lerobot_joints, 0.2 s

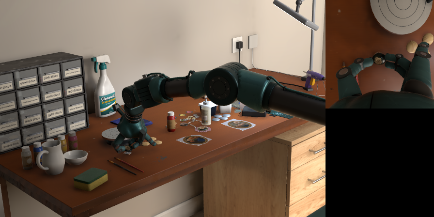R joints -14 73 37 18 45 89, 902 134 772, 43 -12 -89, -4 -99 12, 26, tips 0 -25 129, 35 92 138, 12 19 131, -12 20 131, -35 93 137. Camera -474 1173 1448, 72 -63 -30, -67 -74 -4
{"j1.pos": -13.9, "j2.pos": 73.4, "j3.pos": 36.8, "j4.pos": 18.4, "j5.pos": 45.0, "j6.pos": 88.9, "grip.pos": 21, "thumb_x.pos": 0.0, "thumb_y.pos": -24.8, "thumb_z.pos": 128.8, "index_x.pos": 34.5, "index_y.pos": 91.5, "index_z.pos": 138.2, "middle_x.pos": 11.5, "middle_y.pos": 19.3, "middle_z.pos": 131.4, "ring_x.pos": -11.5, "ring_y.pos": 20.0, "ring_z.pos": 130.7, "little_x.pos": -34.5, "little_y.pos": 92.9, "little_z.pos": 137.3}

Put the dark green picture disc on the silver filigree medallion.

{"j1.pos": -15.2, "j2.pos": 76.7, "j3.pos": 30.9, "j4.pos": 24.4, "j5.pos": 47.5, "j6.pos": 85.4, "grip.pos": 9, "thumb_x.pos": 0.0, "thumb_y.pos": -20.8, "thumb_z.pos": 126.8, "index_x.pos": 34.5, "index_y.pos": 95.6, "index_z.pos": 134.5, "middle_x.pos": 11.5, "middle_y.pos": 17.4, "middle_z.pos": 130.9, "ring_x.pos": -11.5, "ring_y.pos": 17.0, "ring_z.pos": 129.6, "little_x.pos": -34.5, "little_y.pos": 97.0, "little_z.pos": 134.3}
